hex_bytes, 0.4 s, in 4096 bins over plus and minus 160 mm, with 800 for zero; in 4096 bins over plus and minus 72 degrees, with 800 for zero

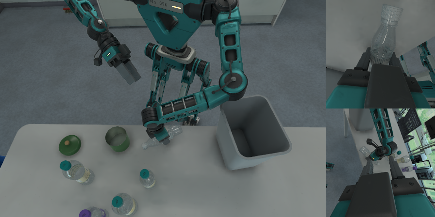R -134 531 452, 55 56 -62, -20 -63 -75, 48. L -43 799 341, 16 98 7, -48 1 88, 54. Camera 826, -5 85 52, 100 5 0

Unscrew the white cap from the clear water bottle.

7FA8058028007F5A5B7CD7B18FB65C81289D87A7F2
